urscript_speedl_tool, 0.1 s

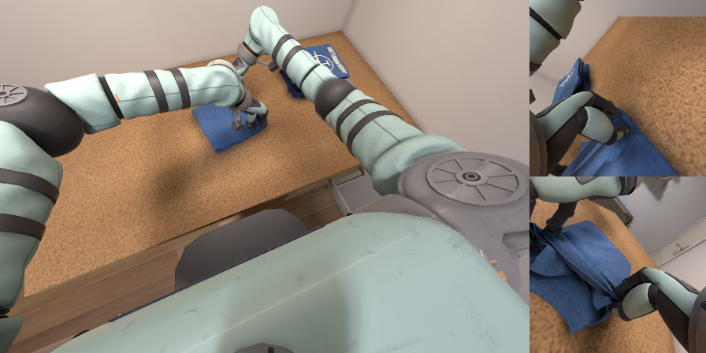R -76 476 466, -8 100 -5, -86 -9 -50, 6, tips 13 31 104, 18 49 105, 4 50 105. L 0 478 347, -9 100 -4, -86 -10 -50, 5, tips 14 -33 103, 19 -50 105, 3 -51 105. Base. Camera 1304, 6 94 34, 100 -6 0

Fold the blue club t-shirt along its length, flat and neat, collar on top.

speedl(in_tool([-0.001, -0.018, -0.003, 0.14, 0.00, 0.00]), a=5) # right
rq_move(189) # right
set_thumb([0.002, -0.013, -0.002]) # right
set_index([-0.003, 0.015, -0.002]) # right
set_middle([0.000, 0.010, -0.001]) # right
speedl(in_tool([-0.001, -0.016, 0.001, 0.17, 0.01, 0.00]), a=5) # left
rq_move(180) # left
set_thumb([-0.001, 0.018, 0.000]) # left
set_index([-0.003, -0.013, -0.001]) # left
set_middle([0.000, 0.000, 0.000]) # left
set_base([0.000, 0.000, 0.00])
